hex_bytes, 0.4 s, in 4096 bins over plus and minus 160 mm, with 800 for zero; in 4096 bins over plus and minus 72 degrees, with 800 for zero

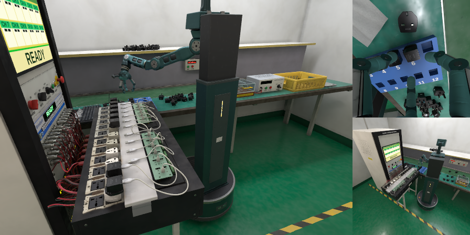R -398 415 1463, 7 100 0, 52 -4 85, 60, tips 0 -38 152, 33 19 152, -33 19 152. Base. Camera 540, -1 41 91, 100 2 0

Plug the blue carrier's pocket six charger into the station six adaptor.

7A98839608688008F3990800800800800800800800800800800800800
